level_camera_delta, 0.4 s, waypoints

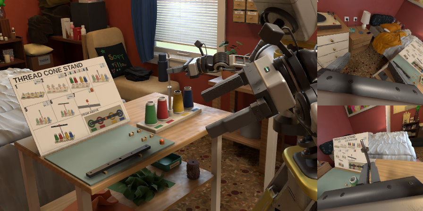R 34 391 1475, -93 21 29, 30 0 96, 7. L 80 224 576, -88 46 10, 5 -12 99, 110. Base. Camera 1407, -1 34 94, 100 4 0

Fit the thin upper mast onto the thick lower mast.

R500519501500500500493 B500500500
